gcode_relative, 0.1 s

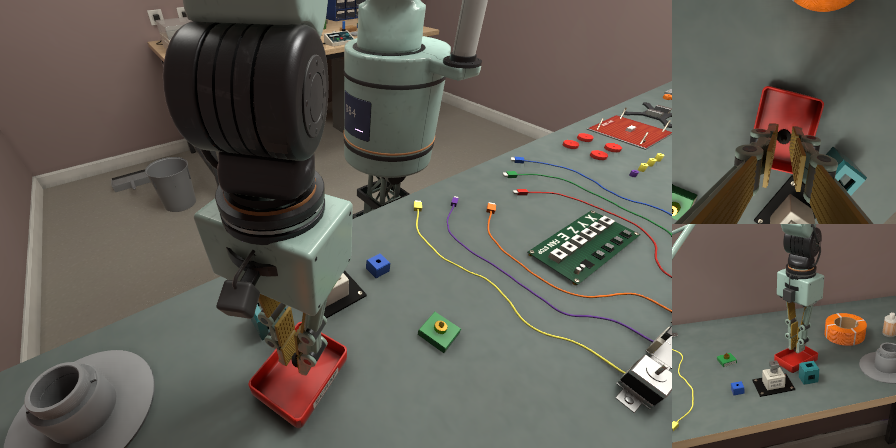R 632 538 68, 0 0 -100, 49 -87 0, 18. Camera 718 767 487, -42 -64 -64, -83 56 -1

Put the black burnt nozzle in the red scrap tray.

G91 G1 X-0.3 Y-0.4 Z-7.7 A0.0 B0.0 C0.0 S9.2
